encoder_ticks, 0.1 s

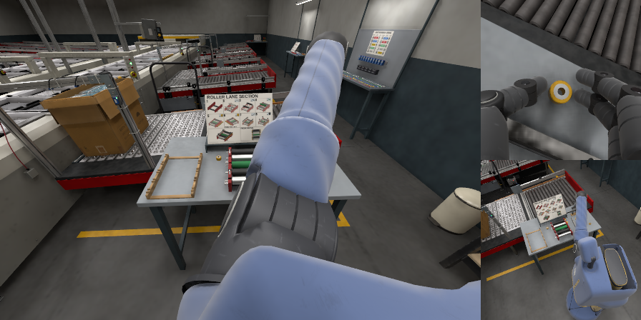R joints 19 112 -117 70 27 2 -130, 7 -1292 28, 27 -61 -75, -77 -60 21, 36, tips 0 -30 176, 15 29 178, -15 30 178. Torso joints 674. Base. Head -74 37. Camera 74 -94 654, 22 -77 -60, -96 -28 0
2262,3321,714,2839,2357,2074,574,36,0,-30,176,15,29,178,-15,30,178,674,0,0,2048,1208,2465

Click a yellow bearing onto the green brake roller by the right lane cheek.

2261,3320,715,2839,2354,2073,572,29,0,-26,176,15,24,178,-15,25,178,673,0,0,2048,1209,2465
